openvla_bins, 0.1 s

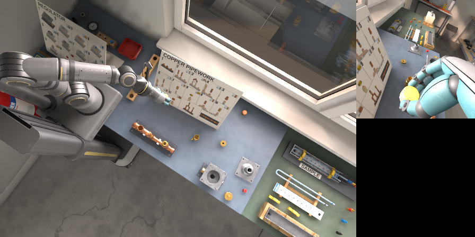R -57 -94 928, 24 -7 97, 69 72 -12, 22, tips 13 22 104, 18 56 105, 3 56 105. Base. Camera 1176, 2 -19 -98

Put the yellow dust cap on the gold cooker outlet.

128 147 126 128 132 142 21 128 128 128 128 128 128 128 128 128 128 128 128
